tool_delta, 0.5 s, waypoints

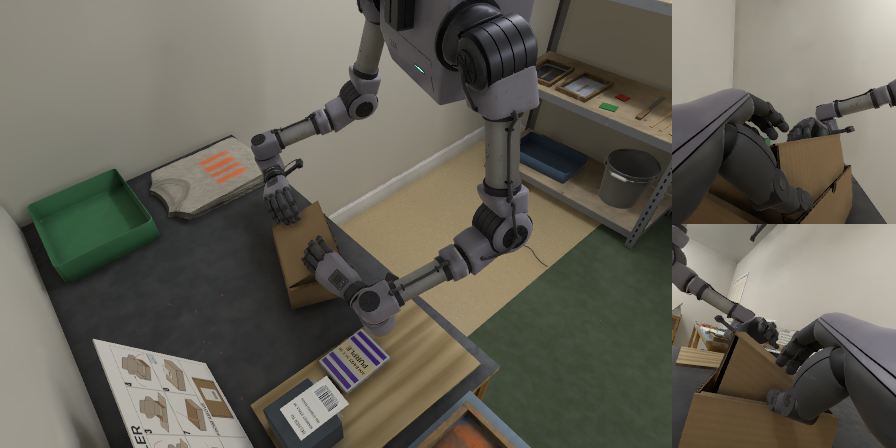R -159 877 917, 42 62 -66, -7 -71 -70, 30, tips 16 29 123, 23 74 126, 5 74 125, -13 68 122, -33 69 109. L -63 857 763, -22 44 87, 69 70 -18, 74, tips 16 -2 125, 25 -92 125, 5 -92 125, -15 -92 122, -37 -91 109. Base. Camera 978, -4 70 71, 100 6 0

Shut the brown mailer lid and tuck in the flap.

R501498503500500500497t501499500i499493499m500498500r500500500l500500500 L499504501500501501479t500480500i499511501m500505500r501506500l501504501 B500500500
